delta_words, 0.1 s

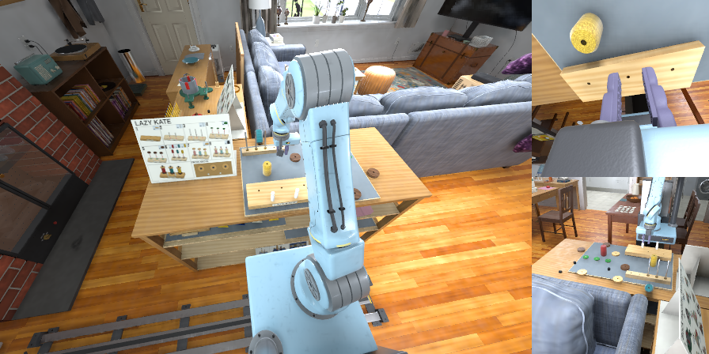R 60 545 564, 0 100 -1, 99 0 14, 23. Base. Head -10 52. Camera 715, 0 79 62, 100 0 0

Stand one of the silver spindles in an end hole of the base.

R left 19 up 8 away 47 tipaway 0 B500500500
